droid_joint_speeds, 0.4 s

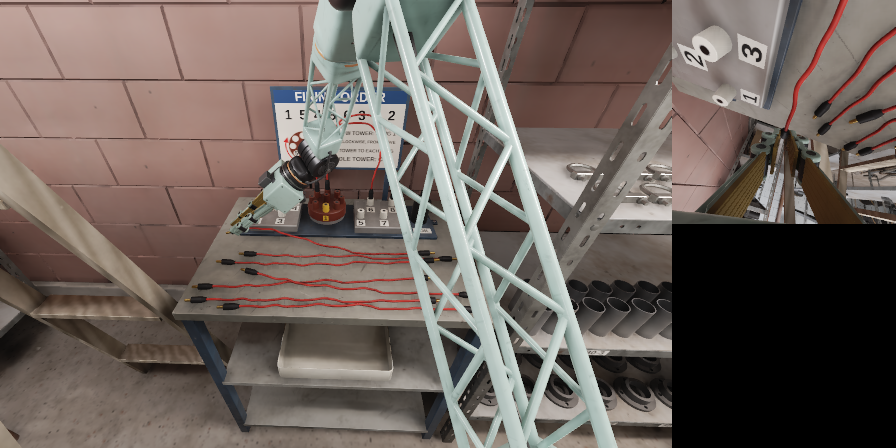R joints -7 39 107 75 48 36, 815 337 80, 13 74 -66, -99 6 -14, 15. Torso joints 28. Base. Head -12 37. Camera 65 192 612, 78 -17 -60, -21 -98 0

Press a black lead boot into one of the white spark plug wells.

[-0.06, -0.08, -0.27, -0.89, -0.12, 0.40, 1.00, 0.000, 0.000, 0.000, 0.000, 0.00, 0.00]
